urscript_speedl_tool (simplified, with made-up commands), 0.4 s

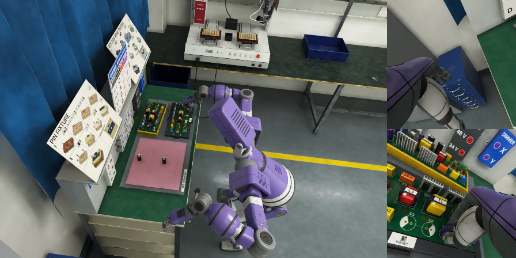R 35 1423 1498, 0 100 -1, -94 1 33, 6, tips 15 31 124, 16 58 126, 7 45 63, -10 43 56. L -7 1283 571, 0 100 0, 98 0 19, 96, tips 15 12 123, 21 -106 124, 4 -106 125, -13 -107 122. Base. Camera 1480, 4 73 68, 100 -6 0

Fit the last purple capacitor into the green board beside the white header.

right: speedl(in_tool([-0.005, 0.001, -0.003, -0.03, 0.00, 0.00]), a=5)
right: rq_move(255)
right: set_thumb([0.000, 0.000, 0.000])
right: set_index([0.000, 0.000, 0.000])
right: set_middle([0.000, 0.000, 0.000])
right: set_ring([0.000, 0.000, 0.000])
left: speedl(in_tool([0.000, 0.000, 0.000, 0.00, 0.00, 0.00]), a=5)
left: rq_move(0)
left: set_thumb([0.000, 0.000, 0.000])
left: set_index([0.000, 0.000, 0.000])
left: set_middle([0.000, 0.000, 0.000])
left: set_ring([0.000, 0.000, 0.000])
set_base([0.000, 0.000, 0.000])
